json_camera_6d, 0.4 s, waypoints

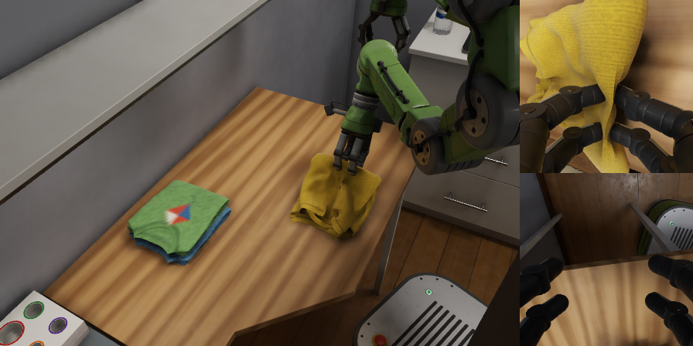R 339 -355 1279, -3 81 59, 80 38 -47, 69, tips 18 -43 146, 18 42 147, -18 42 147, -18 -43 147. L 208 -12 1084, -19 92 34, 49 -21 84, 0, tips 18 8 144, 18 -7 143, -18 -8 143, -18 9 143. Base. Camera 802, -4 -73 -68
{"right": {"position": [0.339, -0.355, 1.279], "rotation": [0.601, -0.453, 0.658, 0.798, 0.376, -0.470], "gripper": 0.069, "thumb": [0.018, -0.043, 0.146], "index": [0.018, 0.042, 0.147], "middle": [-0.018, 0.042, 0.147], "ring": [-0.018, -0.043, 0.147]}, "left": {"position": [0.208, -0.012, 1.084], "rotation": [-0.850, -0.327, 0.413, 0.492, -0.213, 0.844], "gripper": 0.000, "thumb": [0.018, 0.008, 0.144], "index": [0.018, -0.007, 0.143], "middle": [-0.018, -0.008, 0.143], "ring": [-0.018, 0.009, 0.143]}, "base": [0.000, 0.000, 0.000]}

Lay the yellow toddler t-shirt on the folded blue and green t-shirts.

{"right": {"position": [0.336, -0.351, 1.275], "rotation": [0.579, -0.406, 0.707, 0.812, 0.362, -0.457], "gripper": 0.069, "thumb": [0.018, -0.043, 0.146], "index": [0.018, 0.043, 0.147], "middle": [-0.018, 0.043, 0.147], "ring": [-0.018, -0.043, 0.147]}, "left": {"position": [0.204, -0.029, 1.069], "rotation": [-0.854, -0.325, 0.407, 0.495, -0.262, 0.829], "gripper": 0.000, "thumb": [0.018, -0.017, 0.128], "index": [0.018, 0.028, 0.118], "middle": [-0.018, 0.028, 0.118], "ring": [-0.018, -0.028, 0.118]}, "base": [0.000, 0.000, 0.000]}
